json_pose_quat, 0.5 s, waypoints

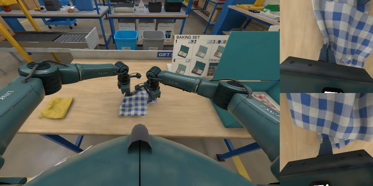R 513 -68 17, 0 1 -100, 89 45 0, 0. L 557 74 24, 6 -10 -99, -100 -7 -5, 4. Base. Head 0 49. Camera 107 0 547, 66 0 -75, 0 -100 0
{"right": {"position": [0.513, -0.068, 0.017], "rotation": [0.001, -0.523, -0.852, -0.003], "gripper": 0.000}, "left": {"position": [0.557, 0.074, 0.024], "rotation": [0.016, 0.728, -0.683, 0.054], "gripper": 0.004}, "base": [0.000, 0.000, 0.000], "head": [0.000, 0.851]}

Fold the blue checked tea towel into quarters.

{"right": {"position": [0.505, -0.067, 0.013], "rotation": [0.000, -0.534, -0.845, -0.003]}, "left": {"gripper": 0.000}, "head": [0.003, 0.851]}
